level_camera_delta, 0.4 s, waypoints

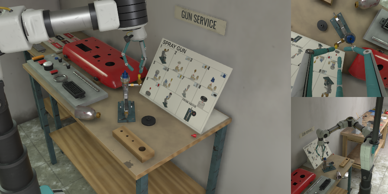R -34 623 1205, 1 100 0, -53 1 85, 36, tips 0 -24 200, 21 12 199, -21 12 199. Base. Camera 814, 0 54 84, 100 0 0

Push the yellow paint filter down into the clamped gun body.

R498517507500523501500t500500500i500500500m500500500 B500500500
